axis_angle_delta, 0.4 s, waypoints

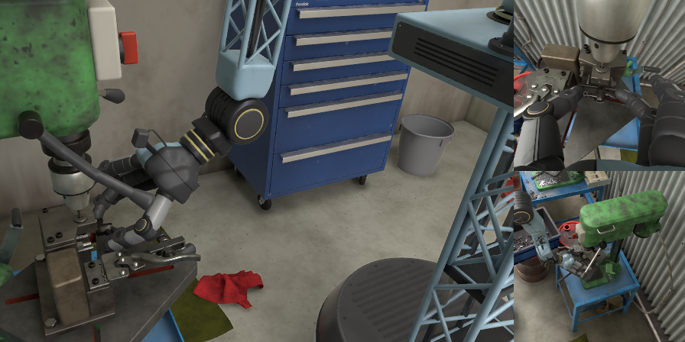R 140 783 73, -5 82 -57, 100 8 4, 54, tips 0 -39 176, 30 94 176, 0 38 178, -30 94 176. Camera -452 854 549, 73 -42 -54, -46 -89 7

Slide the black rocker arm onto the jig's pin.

position: -0.4 0.2 0.0; rotation: 0.07 0.18 0.98 0.6; gripper: 3.9; thumb: 0.0 1.2 -0.3; index: 0.0 0.0 0.0; middle: 0.0 -1.9 -0.5; ring: 0.0 0.0 0.0
